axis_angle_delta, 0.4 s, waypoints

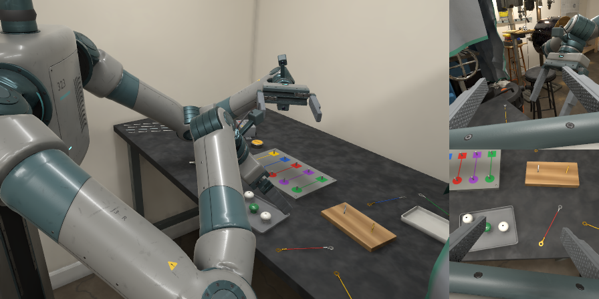R 565 -46 160, 56 34 -76, 38 -92 -14, 128. L 632 70 310, -13 -99 -7, -99 13 3, 128. Base. Camera 376 -761 617, 10 90 -43, 99 -10 3

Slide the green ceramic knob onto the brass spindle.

right position: -3.5 10.8 -0.2; rotation: -0.29 -0.52 0.80 15.5
left position: 0.0 0.1 0.0; rotation: 0.92 0.39 0.02 0.1
base: 0.0 0.0 0.0
